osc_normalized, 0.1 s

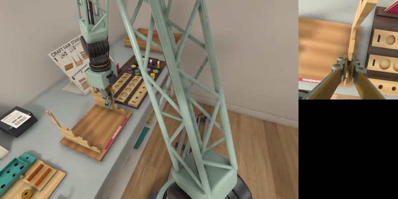R 619 -18 860, 1 0 -100, 50 -87 0, 5. Base. Head -38 44. Camera 45 160 1443, 57 -44 -70, -61 -79 0

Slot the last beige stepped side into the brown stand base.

[0.000, 0.000, 0.000, 0.000, 0.000, 0.000, 0.74, 0.000, 0.000, 0.000, 0.000, 0.000]
